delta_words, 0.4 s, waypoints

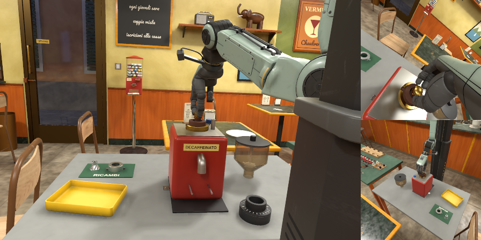R 68 137 794, -1 100 0, -6 0 100, 29, tips 19 32 148, 31 80 150, 8 80 150, -13 49 79. Camera 418, 1 21 98, 100 -5 0

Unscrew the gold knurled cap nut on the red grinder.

R left 1 down 1 cw 33 close 3t500502501i500496500m500496500r500500499
